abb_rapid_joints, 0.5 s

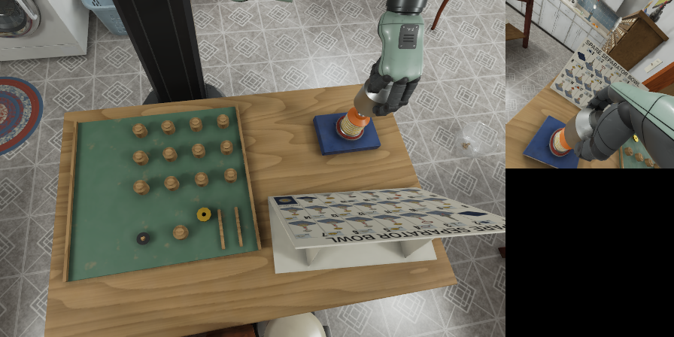R joints -61 41 78 -34 -101 55, 496 543 210, 0 -1 -100, 100 -10 0, 66, tips 20 13 149, 31 97 150, 8 98 150, -14 51 67. Torso joints 737. Base. Camera 821 172 707, -34 11 -94, 15 99 6
MoveAbsJ [-61.4,40.7,78.3,-34.3,-100.7,54.6], vmax, fine, tool0;
g_MoveTo 65.6;
Set_thumb [20.0,12.7,148.9];
Set_index [30.9,97.0,150.0];
Set_middle [8.4,97.9,150.0];
Set_ring [-14.2,51.3,67.5];
Set_torso [737.1];
Set_base [0.0,0.0,0.0];

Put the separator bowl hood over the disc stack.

MoveAbsJ [-61.3,38.1,74.8,-33.6,-95.2,58.3], vmax, fine, tool0;
g_MoveTo 50.6;
Set_thumb [20.7,27.4,147.9];
Set_index [30.2,90.1,149.9];
Set_middle [8.3,90.9,148.9];
Set_ring [-14.2,51.4,67.4];
